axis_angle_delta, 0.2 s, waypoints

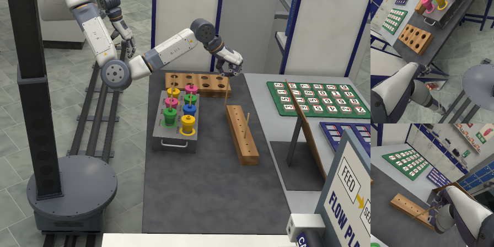R 581 -448 241, 9 -2 -100, 98 -20 9, 0, tips 18 37 106, 19 52 108, 7 45 63, -10 42 56, -22 41 51. L 267 82 130, -23 18 -96, -78 55 29, 96, tips 15 12 123, 21 -106 124, 4 -106 125, -13 -107 122, -28 -104 102. Base. Camera -28 -1654 953, 29 77 -57, 95 -30 7

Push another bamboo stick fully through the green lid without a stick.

right position: -8.6 5.9 3.0; rotation: 0.09 0.13 0.99 3.0; thumb: 0.5 2.8 -2.3; index: 0.7 -2.6 -2.4; middle: 0.0 0.0 0.0; ring: -0.1 0.1 -0.1; little: 0.0 0.0 0.0
left position: 0.0 0.0 -0.1; rotation: -0.29 -0.92 0.28 0.7
base: 0.0 0.0 0.0
